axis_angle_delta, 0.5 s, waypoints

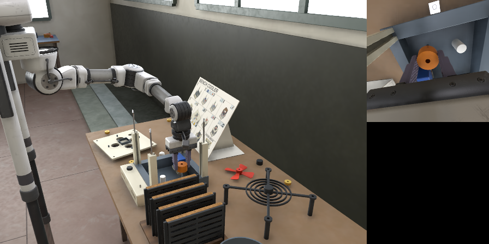R 661 -278 82, 0 0 -100, -100 0 0, 40. Base. Camera 231 -1260 725, 38 84 -40, 91 -42 -2

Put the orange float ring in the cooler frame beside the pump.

position: 0.0 0.0 -1.0; rotation: -0.13 -0.77 -0.63 0.1; gripper: 3.0
base: 0.0 0.0 0.0
